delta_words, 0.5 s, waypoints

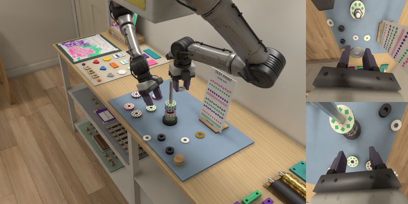R 3 826 1176, 37 89 -27, -60 1 -80, 61. L 115 684 1068, 0 100 0, 96 0 29, 35. Camera 1737, 0 58 81, 100 0 0

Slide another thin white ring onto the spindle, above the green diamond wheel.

R left 68 down 35 away 6 tipaway 13 tipleft 17 open 5 L left 29 up 18 away 58 cw 3 close 3
